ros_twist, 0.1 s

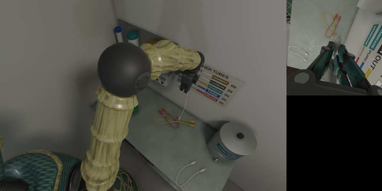R 537 -690 462, 3 3 -100, 74 -67 0, 13. Base. Camera 18 -454 1174, 57 3 -82, -5 -100 -7

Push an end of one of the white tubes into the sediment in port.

twist: {linear: {x: 0.000, y: 0.000, z: 0.000}, angular: {x: 0.00, y: 0.00, z: 0.00}}
gripper: {position: 0.000}
cmd_vel: {linear: {x: 0.000, y: 0.000}, angular: {z: 0.00}}
